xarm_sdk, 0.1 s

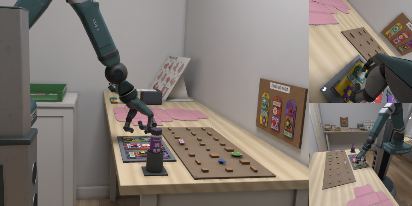R 134 -450 20, -2 12 -99, 13 -98 -12, 25, tips 17 19 106, 16 74 107, 6 43 74. Base. Camera -1053 -300 343, 97 -17 -17, -16 -99 4
arm.set_servo_cartesian([134.0, -450.1, 19.8, -173.2, 0.1, 7.6])
arm.set_gripper_position(217)
arm.move_thumb(16.8, 19.3, 106.4)
arm.move_index(16.4, 74.4, 107.4)
arm.move_middle(6.5, 43.2, 74.3)
base.move(0.0, 0.0, 0.0)

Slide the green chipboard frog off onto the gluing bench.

arm.set_servo_cartesian([135.6, -454.2, 19.6, -174.2, 0.5, 8.6])
arm.set_gripper_position(193)
arm.move_thumb(16.8, 22.3, 106.3)
arm.move_index(16.4, 71.4, 107.4)
arm.move_middle(6.5, 43.3, 74.5)
base.move(0.1, 0.0, 0.0)
